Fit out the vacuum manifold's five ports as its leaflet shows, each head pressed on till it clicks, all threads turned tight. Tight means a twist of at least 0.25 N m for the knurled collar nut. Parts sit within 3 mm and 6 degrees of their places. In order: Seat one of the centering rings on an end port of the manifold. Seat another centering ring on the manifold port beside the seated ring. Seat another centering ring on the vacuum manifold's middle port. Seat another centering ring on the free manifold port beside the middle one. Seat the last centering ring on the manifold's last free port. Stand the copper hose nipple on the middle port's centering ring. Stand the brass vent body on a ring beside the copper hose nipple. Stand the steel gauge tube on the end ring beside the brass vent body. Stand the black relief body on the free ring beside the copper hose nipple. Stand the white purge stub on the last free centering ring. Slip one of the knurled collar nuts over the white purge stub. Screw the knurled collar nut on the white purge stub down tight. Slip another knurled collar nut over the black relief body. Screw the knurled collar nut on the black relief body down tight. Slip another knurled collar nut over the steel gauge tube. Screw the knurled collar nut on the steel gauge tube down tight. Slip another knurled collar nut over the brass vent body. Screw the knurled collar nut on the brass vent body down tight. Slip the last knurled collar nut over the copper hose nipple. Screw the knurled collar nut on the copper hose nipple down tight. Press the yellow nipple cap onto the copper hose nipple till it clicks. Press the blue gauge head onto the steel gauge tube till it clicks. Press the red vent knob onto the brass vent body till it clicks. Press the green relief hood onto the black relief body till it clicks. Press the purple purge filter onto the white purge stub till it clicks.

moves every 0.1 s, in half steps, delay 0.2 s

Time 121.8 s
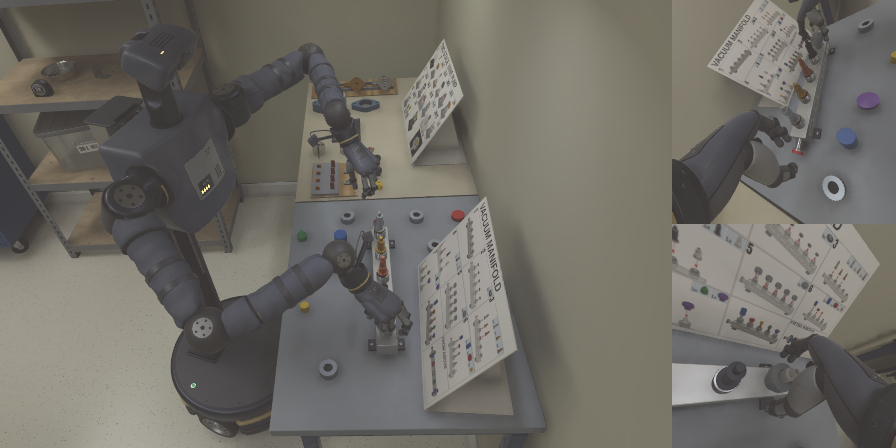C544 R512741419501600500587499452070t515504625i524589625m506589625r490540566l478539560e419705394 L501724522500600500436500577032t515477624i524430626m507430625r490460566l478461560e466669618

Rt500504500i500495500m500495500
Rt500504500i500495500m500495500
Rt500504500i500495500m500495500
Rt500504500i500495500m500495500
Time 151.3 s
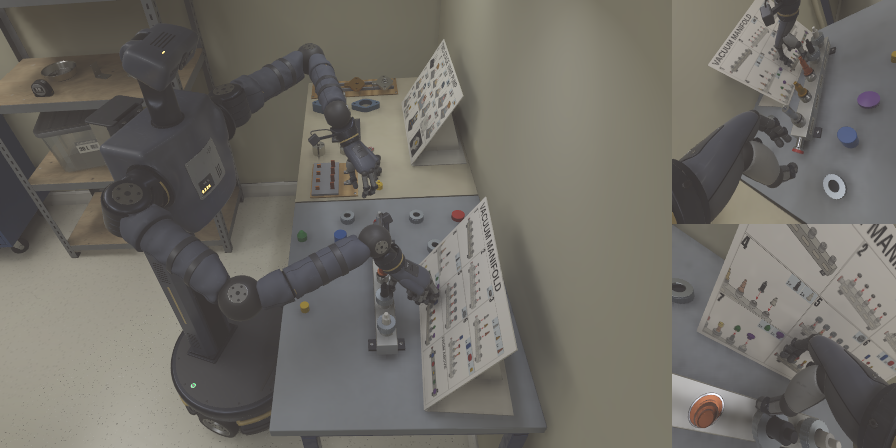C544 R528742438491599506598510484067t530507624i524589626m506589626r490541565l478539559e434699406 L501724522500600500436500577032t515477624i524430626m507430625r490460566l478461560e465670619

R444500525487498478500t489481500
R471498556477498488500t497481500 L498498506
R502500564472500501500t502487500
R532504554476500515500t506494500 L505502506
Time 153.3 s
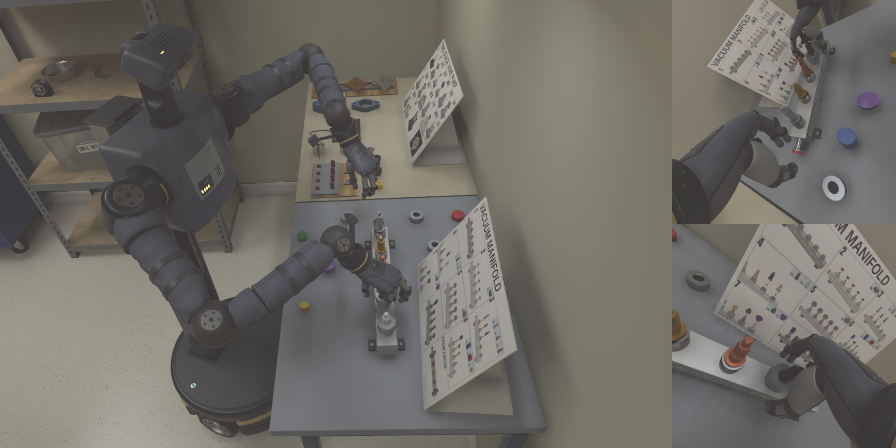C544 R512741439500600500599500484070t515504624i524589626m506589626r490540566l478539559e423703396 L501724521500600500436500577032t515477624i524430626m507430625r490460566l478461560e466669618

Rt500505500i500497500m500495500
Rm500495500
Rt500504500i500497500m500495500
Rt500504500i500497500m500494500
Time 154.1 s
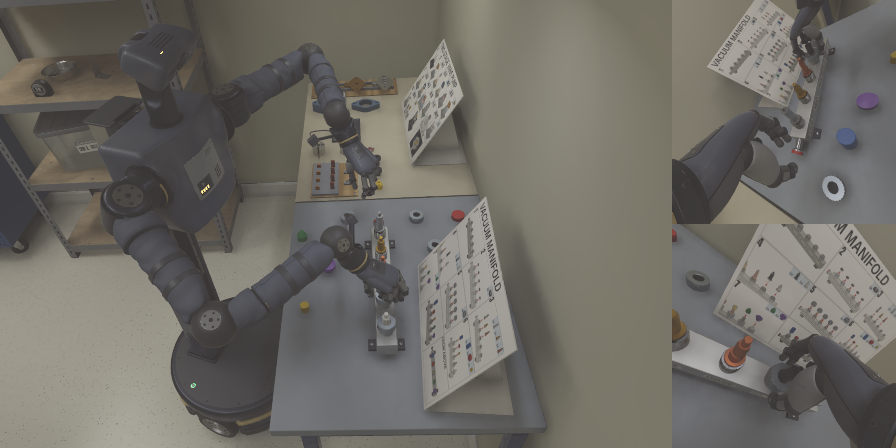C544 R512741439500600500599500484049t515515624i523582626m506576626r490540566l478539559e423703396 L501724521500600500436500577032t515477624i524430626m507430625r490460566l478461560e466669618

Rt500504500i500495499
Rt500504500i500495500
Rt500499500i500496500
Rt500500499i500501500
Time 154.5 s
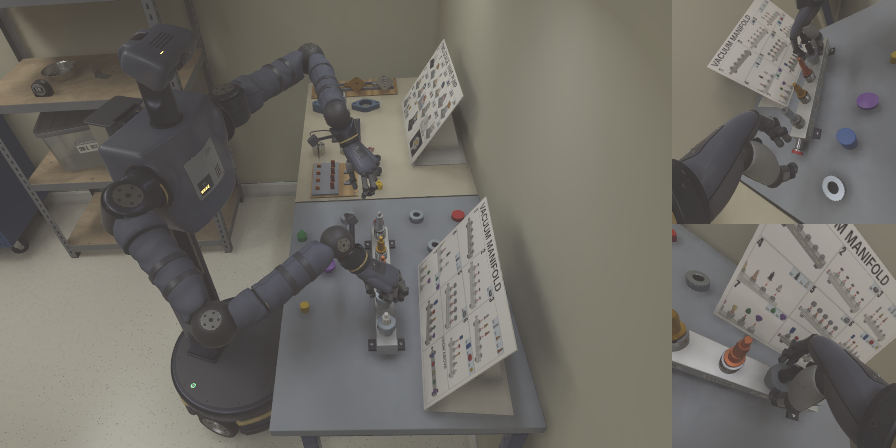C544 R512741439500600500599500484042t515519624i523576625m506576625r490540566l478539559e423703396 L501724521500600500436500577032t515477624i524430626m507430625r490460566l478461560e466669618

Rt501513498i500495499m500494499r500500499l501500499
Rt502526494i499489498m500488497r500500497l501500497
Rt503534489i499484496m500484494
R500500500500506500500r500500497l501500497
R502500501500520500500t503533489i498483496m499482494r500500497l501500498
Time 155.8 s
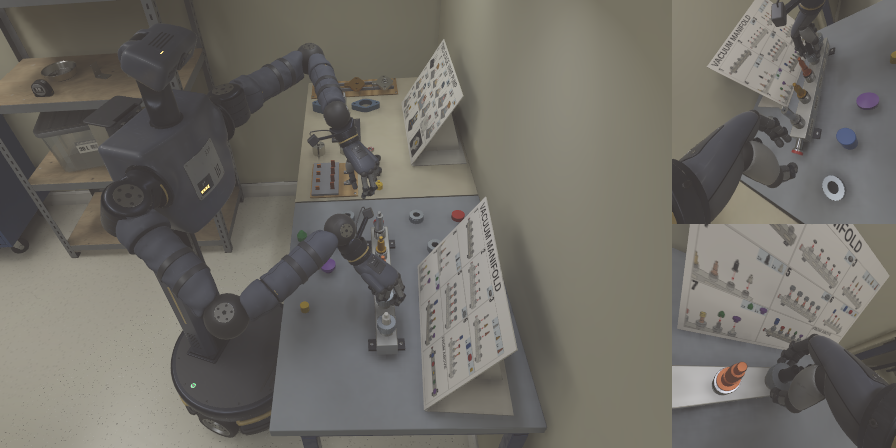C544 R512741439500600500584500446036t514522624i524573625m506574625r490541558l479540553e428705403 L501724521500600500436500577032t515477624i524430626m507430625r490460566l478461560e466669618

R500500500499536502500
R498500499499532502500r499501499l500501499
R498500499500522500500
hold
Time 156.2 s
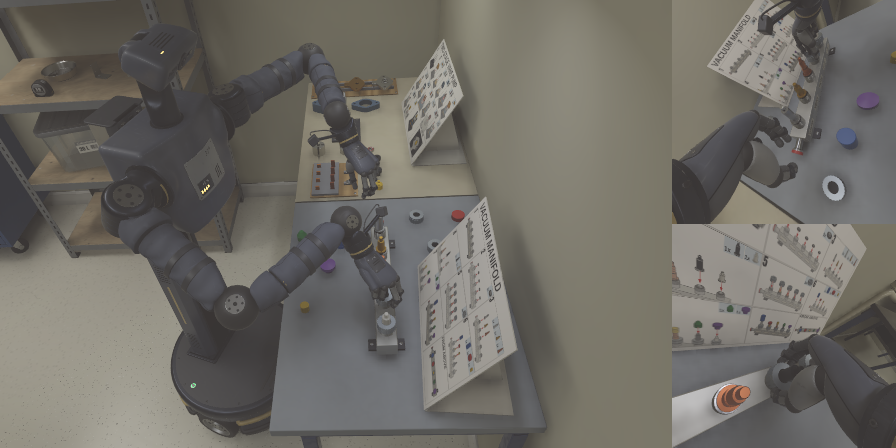C544 R512741439500600500566500425036t514522624i524573625m506574625r490542556l478541552e432706408 L501724522500600500436500577032t515477624i524430626m507430625r490460566l478461560e466670618

hold
R498500499500512500500
R498500499500524500500t506533489r500501500
R498500499500530500500
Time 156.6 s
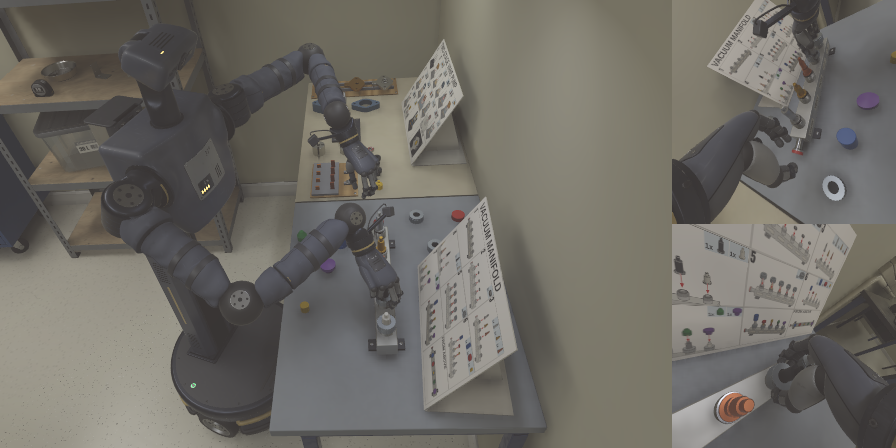C544 R512741439500600500559500419036t513522624i524573625m506574625r490542556l478542551e434706411 L501724522500600500436500577032t515477624i524430626m507430625r490460566l478461560e466669618

R498500499500532500500
R498500499500532500500e519488522
R498500499499532502500e521476516
R497500498499530502500t509533489e519472512
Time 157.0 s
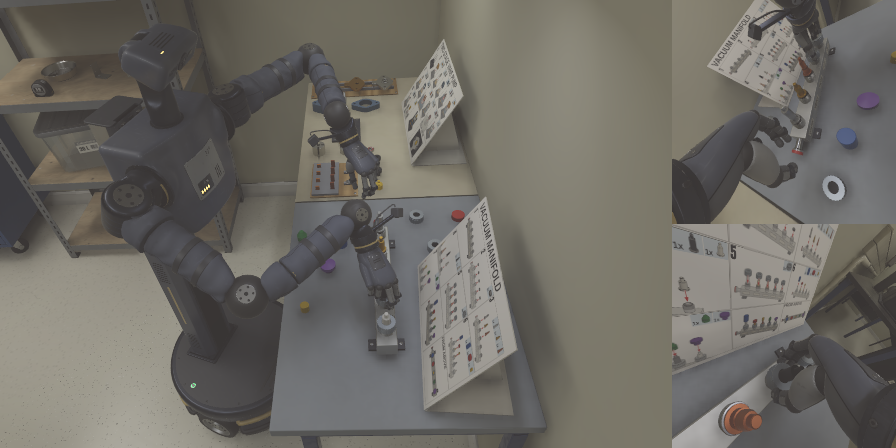C544 R512741439501600500541500409036t513522624i525573625m506574625r490543556l478542551e437706416 L501724522500600500436500577032t515477624i524430626m507430625r490460566l478461560e466669618

R496500499500526500500e516478512
hold
R497500498502506501500
Rt511533489i496483496m500482494
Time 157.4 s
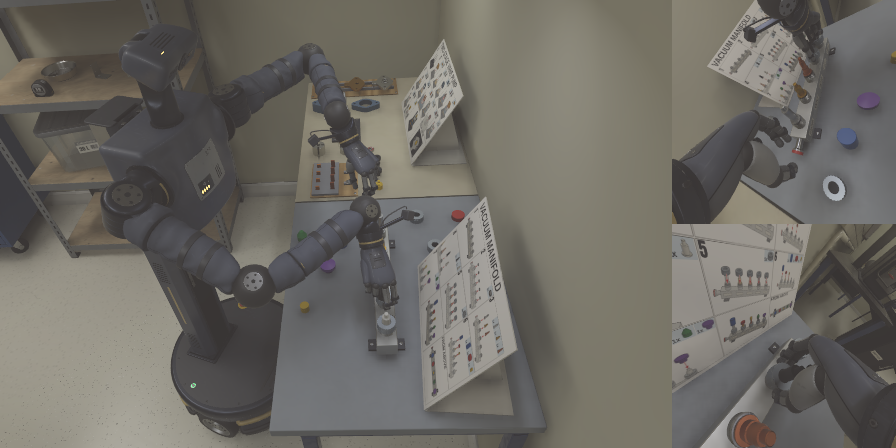C544 R513741439501600500522500402036t512522624i525572625m506575625r490543556l478542551e440701419 L501724522500600500436500577032t515477624i524430626m507430625r490460566l478461560e466670618

hold
Rt509526493i497487497m499486496
Rt503509498i499496499m499495499e502492497
Rt500499500i500501500m499501500
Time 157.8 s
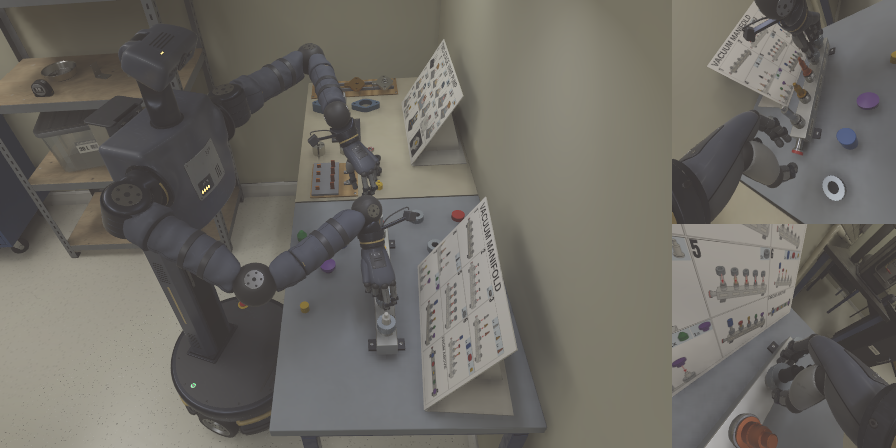C544 R513741439500600500520500402036t512522624i525572625m507574625r490543556l478542551e441701419 L501724522500600500436500577032t515477624i524430626m507430625r490460566l478461560e466670618

Rt500498500i500502500m500502500
Rt500497500i500503500m500503500
Rt500497500i500504500m500504500
Rt502495500i499504500m500502500r500498503l500498504
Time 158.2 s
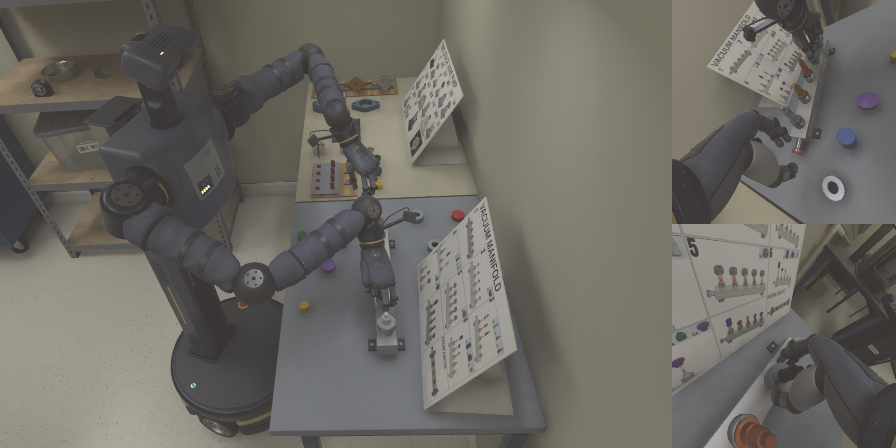C544 R512741439500600500519500402041t512519624i526575625m506576626r490543556l478542551e441700418 L501724521500600500436500577032t515477624i524430626m507430625r490460566l478461560e466670618

Rt503497500i499501500m500499500r500499503l500499503
Rt503499500r500498507l501498505
Ri499499500r500500504l501500503
Rt501501500r500500502l500500503
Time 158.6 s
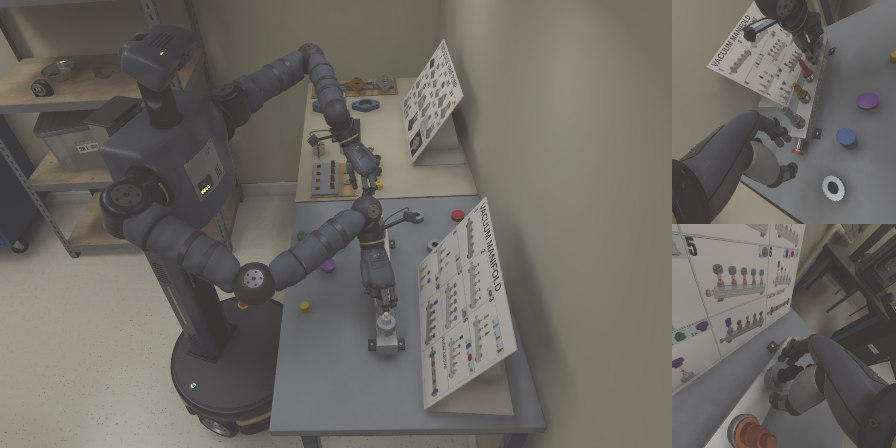C544 R512741439500600500519500402048t514515624i525578625m506578626r490542559l478541554e441700418 L501724521500600500436500577032t515477624i524430626m507430625r490460566l478461560e466670618

Rr500500502l500500502
hold
R500498500500498500500t500498500i500503500m500503500r500500502
R499498502498492499500r500500502l501500501e500484487
R500500500498482499500e495480476
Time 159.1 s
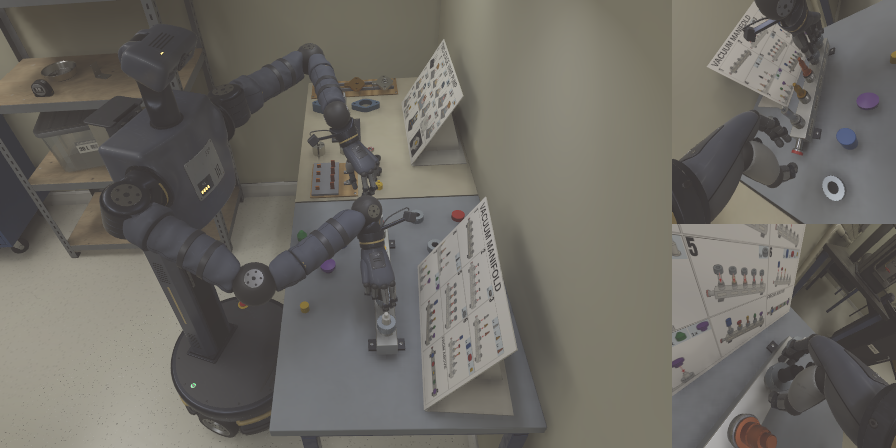C544 R512741439500600500519500402047t515516624i524577625m506577626r490541564l478540558e441700418 L501724521500600500436500577032t515477624i524430626m507430625r490460566l478461560e466670618

R498500499500474500500r500499501
R498500499502468501500t500499500r500499501l500499501
R500500500500466500500e484492468
R500500500500464500500
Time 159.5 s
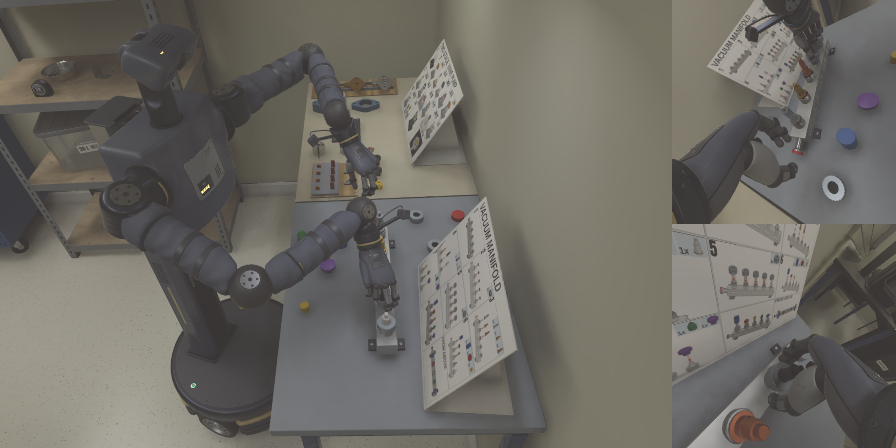C544 R512741439500600500534500406051t515514624i524580625m506580626r490541566l479540559e440697414 L501724521500600500436500577032t515477624i524430626m507430625r490460566l478461560e466670618

R500498500500464500500
R500498500500466500500
R500498500501466498500
R500500500501464498500
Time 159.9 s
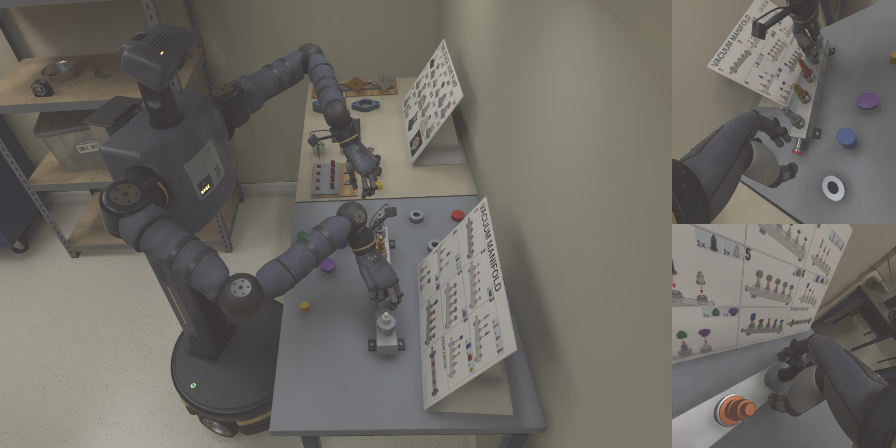C544 R512741439500600500558500418052t515513624i524580625m506580626r490540566l478539560e436696408 L501724521500600500436500577032t515477624i524430626m507430625r490460566l478461560e466670618

R498500499500464500500
R498500499500466500500
R500500500500466500500
R500500500500464500500
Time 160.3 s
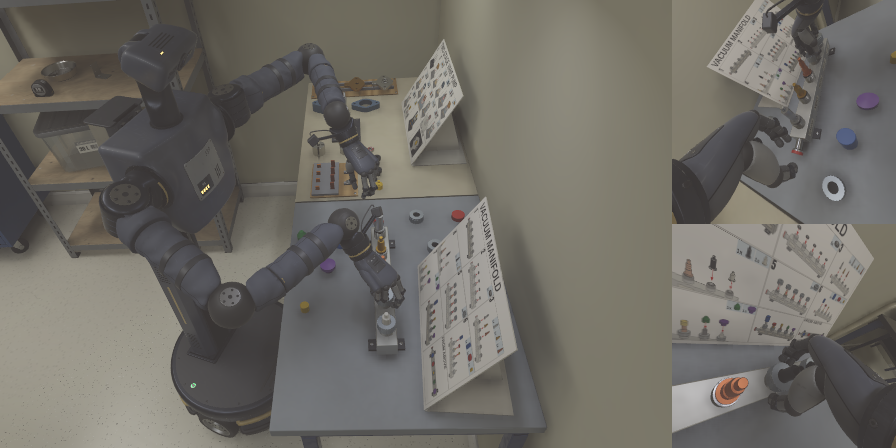C544 R512741439500600500577500437052t515513624i524580625m506580626r490540566l478539560e432696402 L501724521500600500436500577032t515477624i524430626m507430625r490460566l478461560e466670618

R500500500500464500500
R498500499501466498500
R500498500501466498500
R500498500500468500500
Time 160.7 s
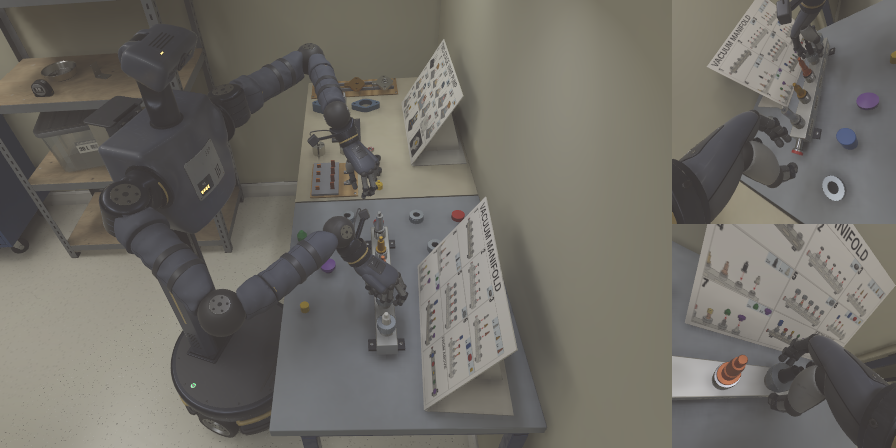C544 R512741439500600500592500460052t515513624i524580625m506580626r490540566l478539560e428695397 L501724521500600500436500577032t515477624i524430626m507430625r490460566l478461560e466670618

R500500500500472500500
R500500500502478501500
hold
R500498497500498500500
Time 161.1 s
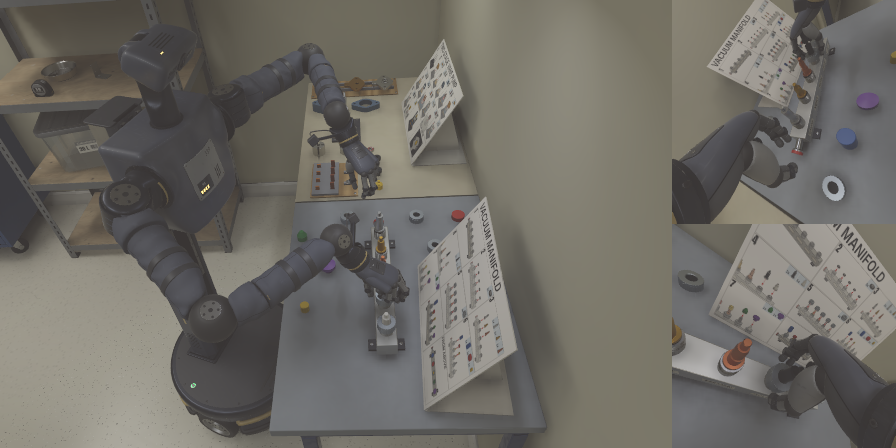C544 R512741439500600500598500482052t515513624i524580625m506580626r490540566l478539560e424695393 L501724521500600500436500577032t515477624i524430626m507430625r490460566l478461560e466670618

R498500499
hold
hold
R500500500
Rt500505500i500495500m500495500
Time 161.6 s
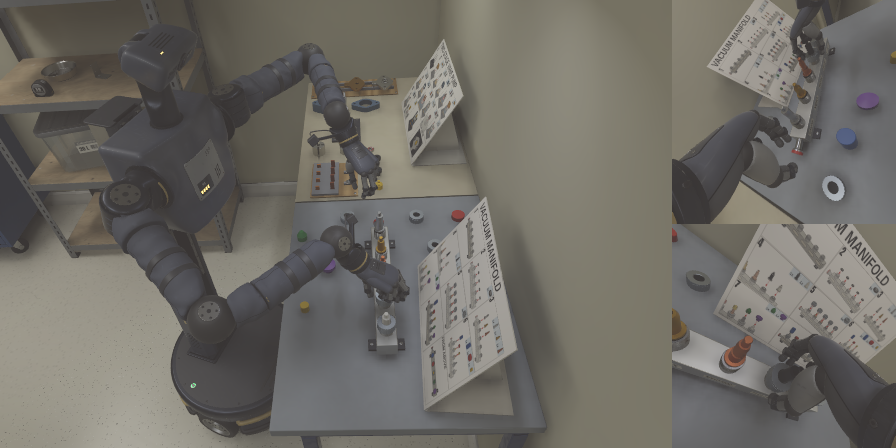C544 R512741439500600500599500484052t515513624i524580625m506580626r490540566l478539560e424695393 L501724521500600500436500577032t515477624i524430626m507430625r490460566l478461560e466670618

hold
Rt500505500i500495500m500495500
Rt500504500i500495500m500494500
Rt500504500i500495500m500499500
Rt500499500i499500500m500499499
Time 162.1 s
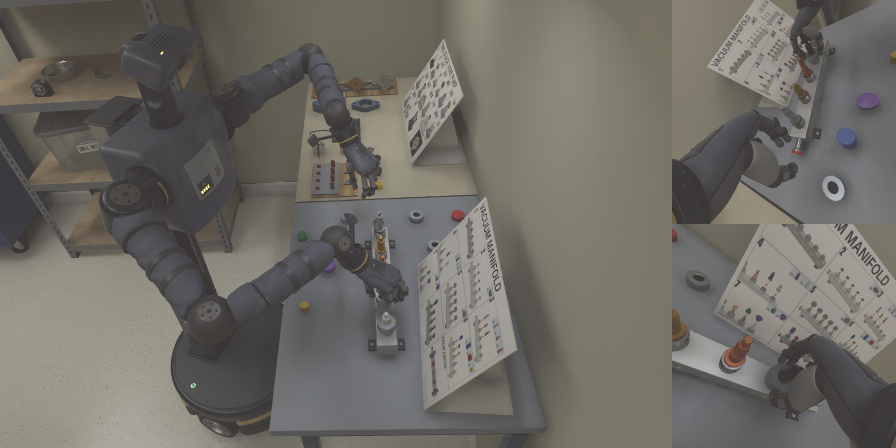C544 R512741439500600500599500484041t515518624i524574625m506575626r490540566l478539560e424695393 L501724521500600500436500577032t515477624i524430626m507430625r490460566l478461560e466670618

Rt501512498i499495499m500493498r500500499l500500499
Rt502525494i499489498m500487496r500500497l501500497
Rt503534489i498483496m500482494
Rt503532490i498484496r500500497l501501497
R500498500500506500500t504533489i498483495m499481493r500500497l501501497
R500498500500520500500m499481494r500500497
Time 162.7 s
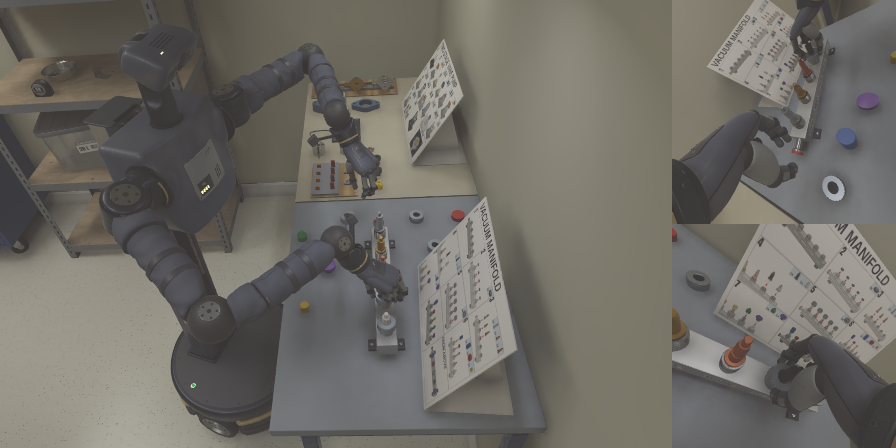C544 R512741439500600500599500484037t515521624i524572625m506574625r490540563l479539557e424695393 L501724521500600500436500577032t515477624i524430626m507430625r490460566l478461560e466670618

R500500500500530500500i498483496r500500497l500500498
R498500499500536500500
R500500497500538500500r500501497l500500498
R498500496500538500500
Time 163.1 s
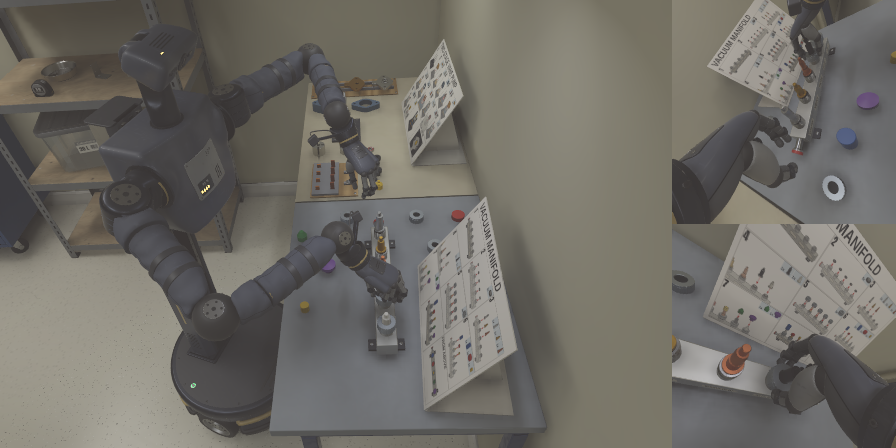C544 R512741439500600500595500469036t512521624i525571625m506574626r490540560l479540554e425695395 L501724522500600500436500577032t515477624i524430626m507430625r490460566l478461560e466670618

R498500496500540500500t512533489m499480493l500501498
R496500495499540502500e522498524
R496500495499540502500t515533489r500501499l500501499
R497500498499540502500t516533489m497479492l500501499
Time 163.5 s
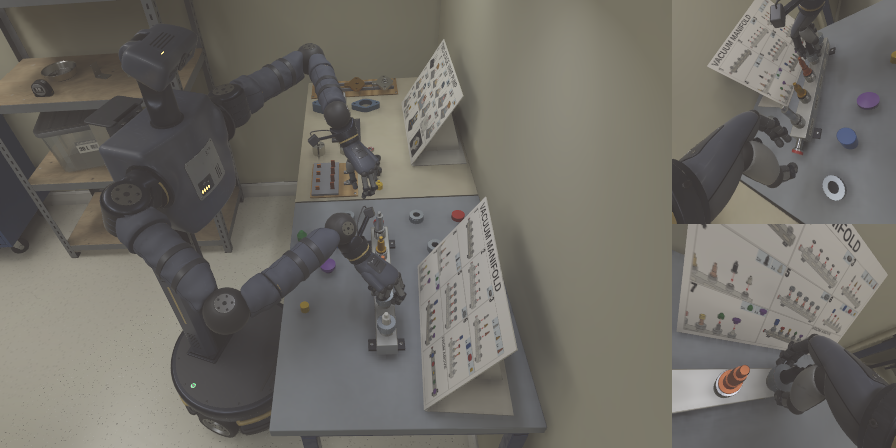C544 R513741440501600501583500444036t507522623i526570625m508574626r490541557l479540552e429697399 L501724522500600500436500577032t515477624i524430626m507430625r490460566l478461560e466670619

R497498500500538500500
R498498499502534501500t517533489i495484495m498480493r499501499
R497498498500526503500
Rt518534488r499502499
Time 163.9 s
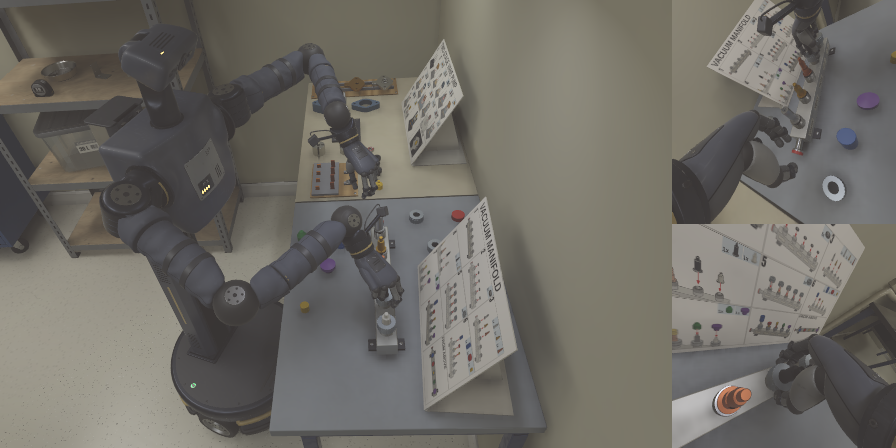C544 R513741439501600500566499424035t508522624i526570625m506574626r490542557l478541551e433697405 L501724521500600500436500577032t515477624i524430626m507430625r490460566l478461560e466670618

hold
Rt519534488r500501500
hold
Rt510518496i497491498m500490497
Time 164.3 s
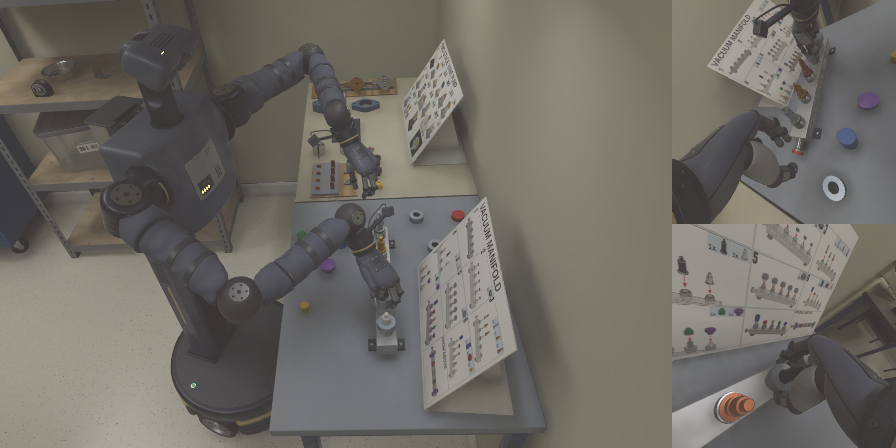C544 R513741439500600500560500420036t509521624i525571625m506574626r489543556l478542551e435698407 L501724521500600500436500577032t515477624i524430626m507430625r490460566l478461560e466670618

Rt499500500i500499500m500499500
Rt499499500i500501500m500501500
Rt500498500i500502500m500502500
Rt500497500i500503500m500504500
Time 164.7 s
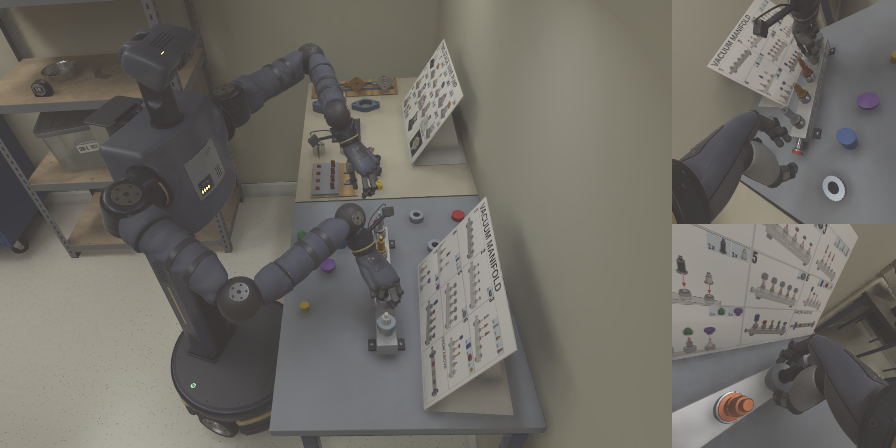C544 R512741439500600500560500420039t509520624i526573625m506575626r490543556l478542551e435698407 L501724521500600500436500577032t515477624i524430626m507430625r490460566l478461560e466670618

Rt502494500i499504500m500505500r500499502l500499501
Rt504496500i498504499m500502499r500496504l501498505
Rt505499500i498502500m500499499r500499503l500499504
Ri499500500r500499506l501498504
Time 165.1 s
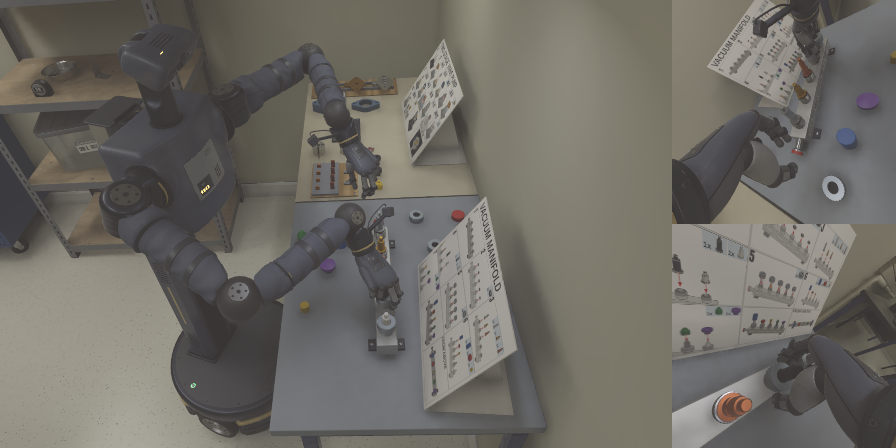C544 R512741439500600500559500419048t510515624i525577625m506579626r490543557l478541551e435698407 L501724521500600500436500577032t515477624i524430626m507430625r490460566l478461560e466670618

Rt502501500l501499504
Rr500499505l501499504
Rt501501500r500500502
Rr500500502
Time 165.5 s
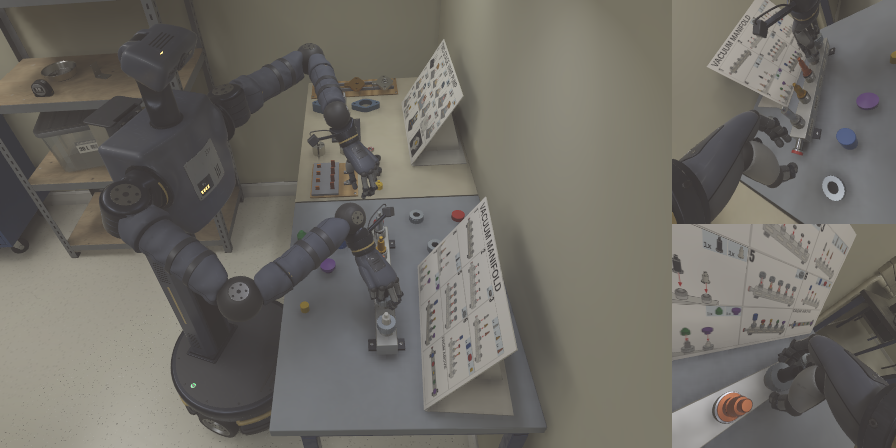C544 R512741439500600500559500419047t514515624i524578625m506578625r490541563l479539557e435698407 L501724521500600500436500577032t515477624i524430626m507430625r490460566l478461560e466670618

R500488500t501495500i500506500m500506500 L494506505500502500500t500508500i500492500m500492500
R500464500 L485520514500506500500t500513500i500487500m500487500
R500436500l500500501e508466493 L473542522500510500500
R498414499e510454493 L464562531500514500500
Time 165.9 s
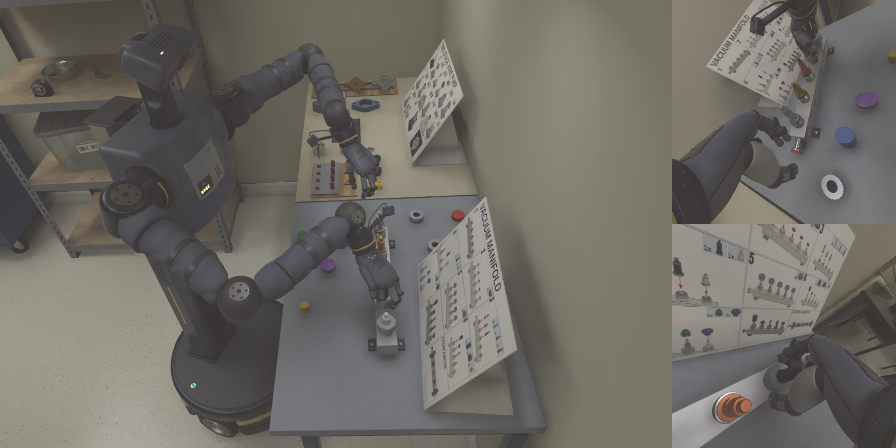C544 R512739439500600500559500419052t515514624i524581625m506581625r490540566l479539559e435697407 L500725522500600500437500578040t515481624i524425626m507425625r490460566l478461560e465670619

R503414480500494500500 L463576532500514500500
R511432448500482500500 L467580528500514500500
R516456419500474500500 L474574518500510500500
R519476404500470500500 L486560509500506500500
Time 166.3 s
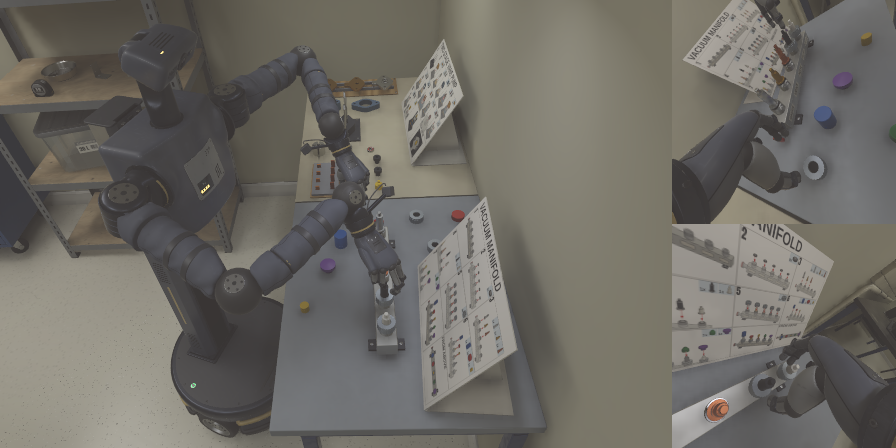C544 R513722436500600500562500421058t515511624i524583625m506584625r490540566l479539560e437689405 L493739529500600500445500583058t515490624i524417626m507417625r490460566l478461560e459673624

R520490400500470500500 L492538504500504500500
R520496400500470500500e458488456
R520500403500470497500
R520504403500468497500 L500500500
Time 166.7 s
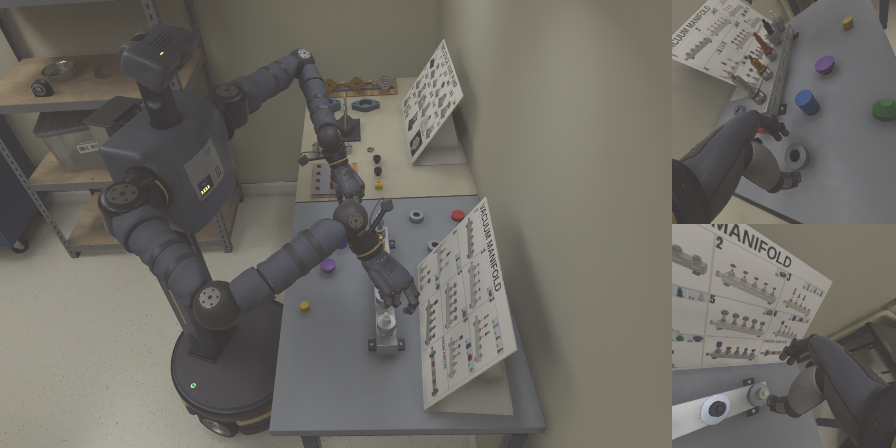C544 R517717415499600500578501437058t515511624i524583625m506584625r490540566l479539560e429685395 L490751531500600500449500586058t515490624i524417626m507417625r490460566l478461560e457676625

R519512402500470500500
R520520403500470500500
R517526420500476497500
R510532447500484497500
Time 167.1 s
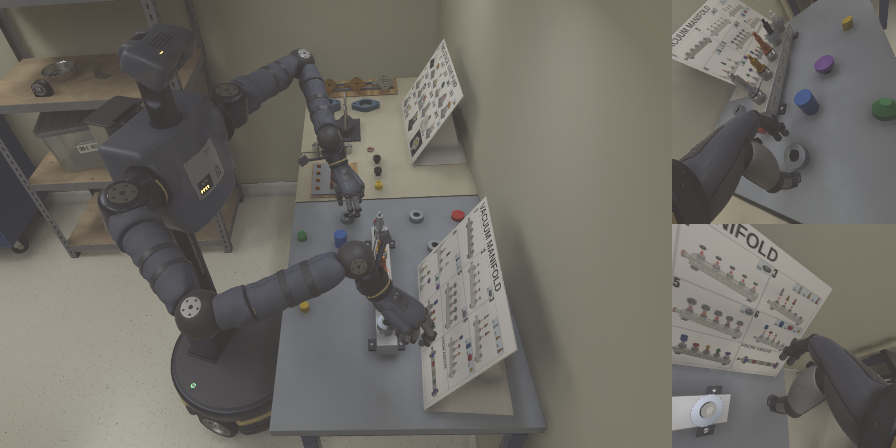C544 R522718394499600500590501457058t515511624i524583625m506584625r490540566l479539560e422684388 L490751531500600500449500586058t515490624i524417626m507417625r490460566l478461560e457676625

R505528474500490500500
hold
hold
R500500500
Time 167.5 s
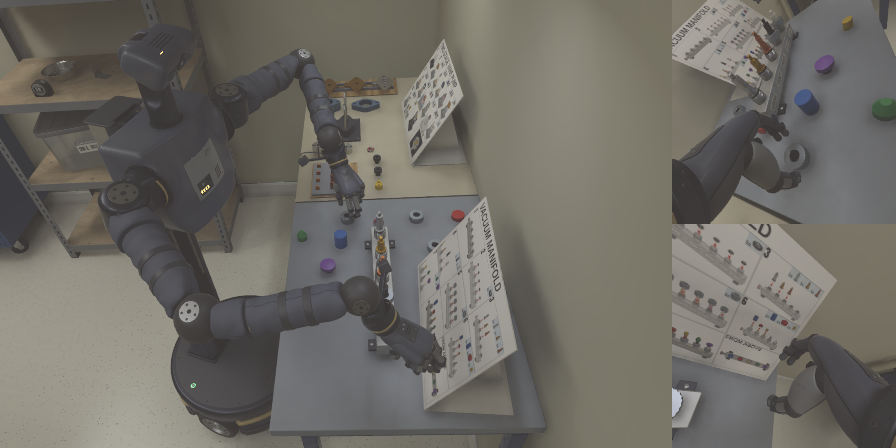C544 R524724384500600500595500468058t515511624i524583625m506584625r490540566l479539560e421686388 L490751531500600500449500586058t515490624i524417626m507417625r490460566l478461560e457676625

hold
L500506500
L498516499
L498524499
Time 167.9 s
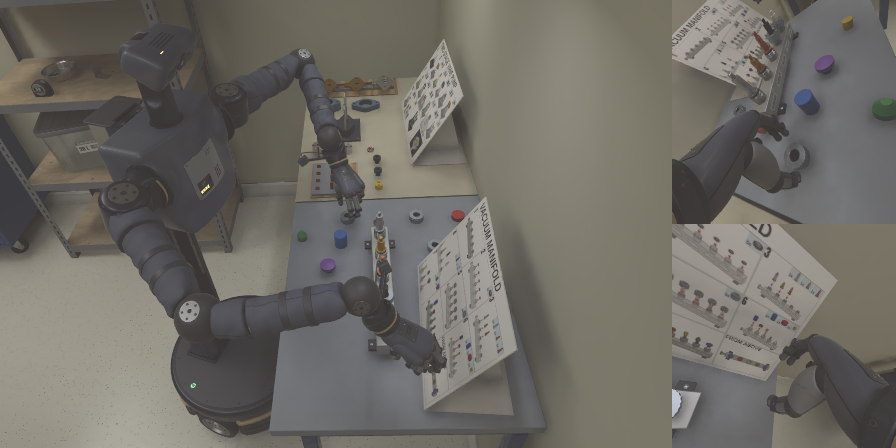C544 R524724384500600500595500468058t515511624i524583625m506584625r490540566l479539560e421686388 L490751531500600500449500586058t515490624i524417626m507417625r490460566l478461560e457676625

L498528499
L498524499
L500516500
L500510500
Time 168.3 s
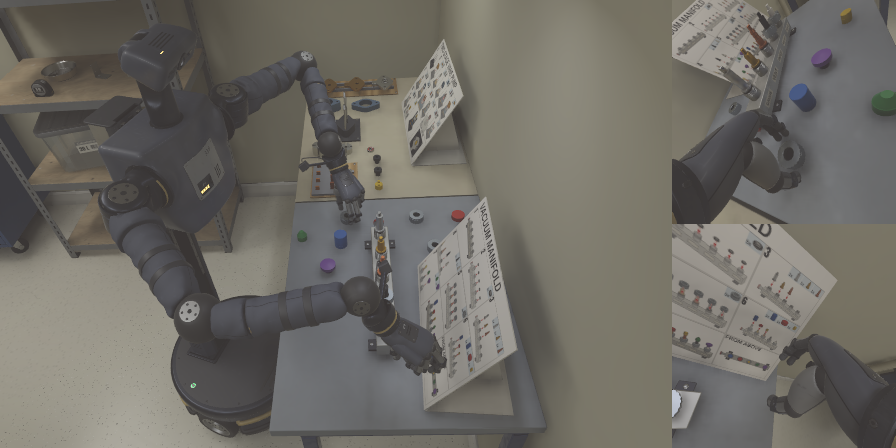C544 R524724384500600500595500467058t515511624i524583625m506584625r490540566l479539560e421686388 L489756530500600500449500586058t515490624i524417626m507417625r490460566l478461560e459678624

hold
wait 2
Lt500493500i499505500m500505500
hold
Li500505500m500505500
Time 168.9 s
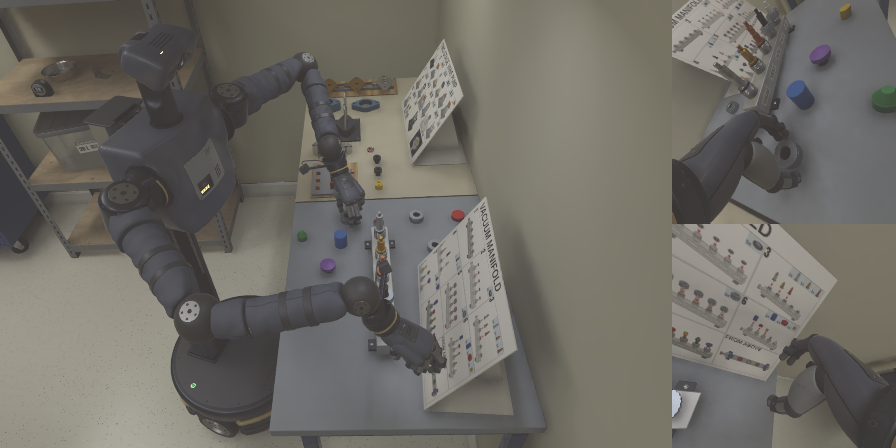C544 R524724384500600500595500467058t515511624i524583625m506584625r490540566l479539560e421686388 L490758530500600500449500586058t515490624i524417626m507417625r490460566l478461560e459679623

Lt500496500i500505500m500505500
Lt500496500i500505500m500505500
Li500505500m500505500
Lt500501500i500506500m500502500
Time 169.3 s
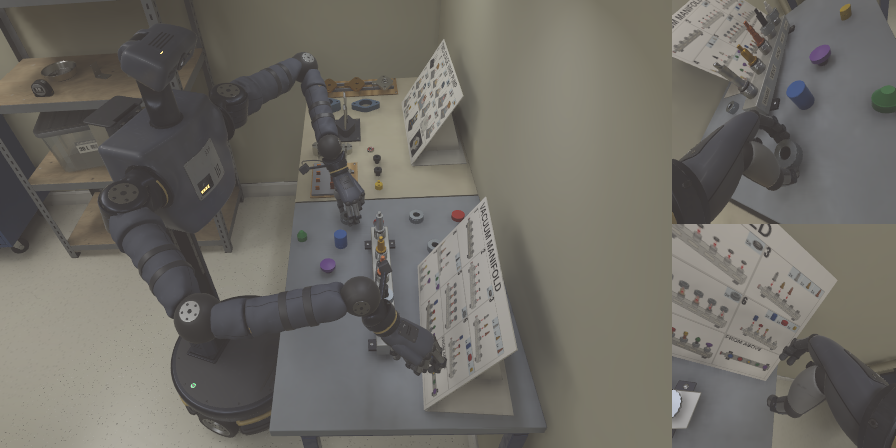C544 R524724384500600500595500467058t515511624i524583625m506584625r490540566l479539560e421686388 L490758530500600500449500586045t515483624i524423626m507423625r490460566l478461560e459679623

Lt500495499i500503499m499502499
Lt501487498i499504499m499505499r500500497l501500497
Lt502480496i499506498m499507497
L500492500t501482497r500500497
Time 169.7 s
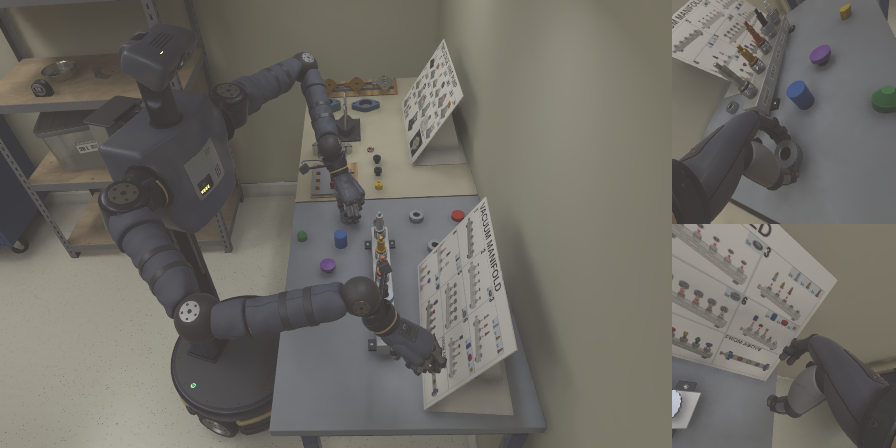C544 R524724384500600500595500467058t515511624i524583625m506584625r490540566l479539560e421686388 L490758530500600500449500586040t515482624i524427625m506426625r490460566l479461559e459679623

L500476500500498500500i499510498m500509497r500500497l501500498e499486502
L504456495500494500500l501500498
L510434487500490500500r500500497l500500498
L517420478500484500500t501483496m500508498r500499497l500500498
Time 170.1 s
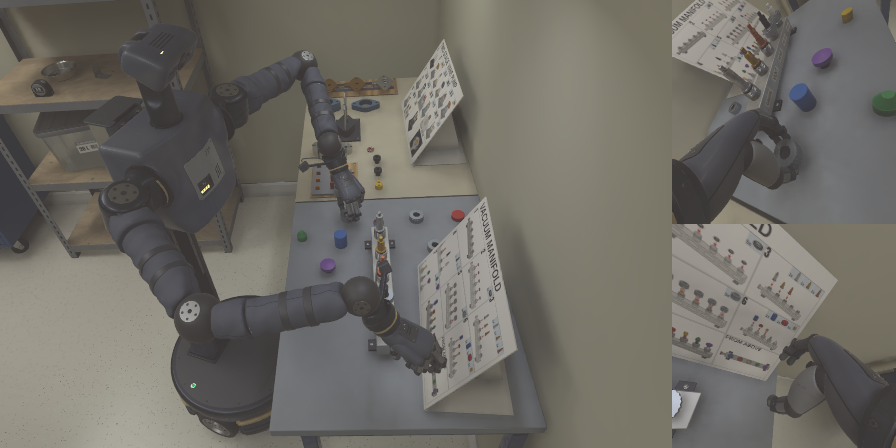C544 R524724384500600500595500467058t515511624i524583625m506584625r490540566l479539560e421686388 L490754530500600500448500585038t515480624i524427625m506427625r490460562l479461556e459677624

L523416470502478501500
L527418460502474501500r500499498l500499498
L532420454500472500500
L537426450500470500500
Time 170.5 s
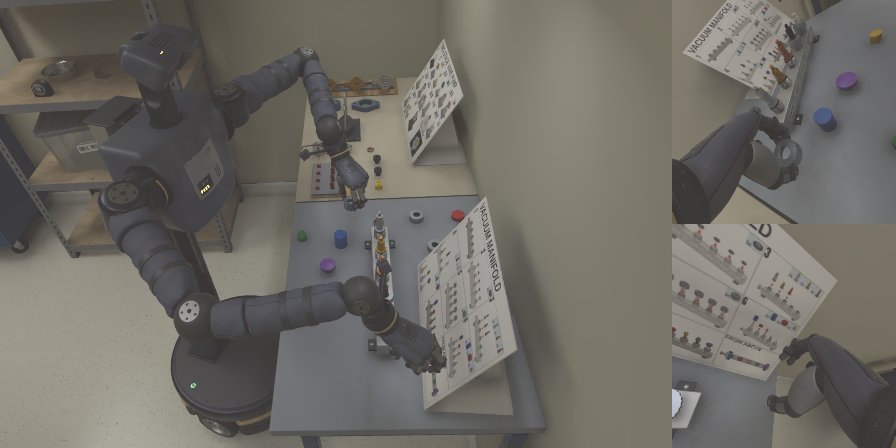C544 R524724384500600500595500467058t515511624i524583625m506584625r490540566l479539560e421686388 L494737525500600500436500577038t515480624i524427625m506427625r490460559l479461553e461674622

L540436447500468500500t500483496r500499498l500499499e557468440
L541448446500468500500
L540456443501466498500
L539468444501466498500r499498499l500499499
